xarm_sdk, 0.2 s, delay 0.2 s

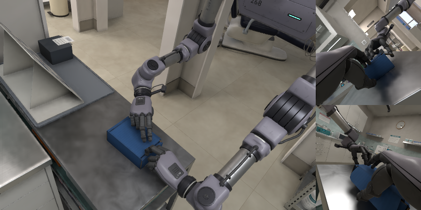R 427 -123 50, 26 54 -80, 70 46 54, 85, tips 15 -5 124, 25 96 125, 5 96 125, -11 40 66, -27 38 59. L 489 -38 43, 1 -73 -68, 7 68 -73, 44, tips 15 -17 125, 23 -76 125, 5 -76 125, -11 -40 66, -27 -38 59. Base. Camera 858 199 697, -60 -43 -68, -68 72 15
right.set_servo_cartesian([427.4, -123.2, 49.6, 145.9, -15.2, 133.2])
right.set_gripper_position(756)
right.move_thumb(15.3, -4.7, 123.9)
right.move_index(25.0, 95.6, 125.3)
right.move_middle(5.0, 95.9, 125.3)
right.move_ring(-11.3, 40.0, 66.1)
right.move_little(-27.0, 37.5, 59.4)
left.set_servo_cartesian([489.3, -37.5, 42.9, -132.9, 3.5, 177.7])
left.set_gripper_position(386)
left.move_thumb(14.9, -17.5, 124.7)
left.move_index(23.1, -76.4, 125.2)
left.move_middle(5.0, -75.8, 125.1)
left.move_ring(-11.3, -39.6, 66.3)
left.move_little(-27.1, -37.7, 59.2)
base.move(0.0, 0.0, 0.0)

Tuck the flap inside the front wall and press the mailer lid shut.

right.set_servo_cartesian([430.8, -122.2, 60.8, 148.4, -15.3, 132.0])
right.set_gripper_position(616)
right.move_thumb(12.3, 0.3, 123.9)
right.move_index(25.1, 95.7, 125.3)
right.move_middle(5.0, 95.7, 125.3)
right.move_ring(-11.3, 40.1, 65.8)
right.move_little(-27.1, 37.6, 59.1)
left.set_servo_cartesian([480.9, -34.6, 27.7, -135.2, 3.1, 177.5])
left.set_gripper_position(250)
left.move_thumb(14.8, -17.4, 124.7)
left.move_index(21.2, -49.9, 118.5)
left.move_middle(5.0, -70.8, 125.0)
left.move_ring(-11.1, -39.6, 66.2)
left.move_little(-27.3, -37.6, 58.6)
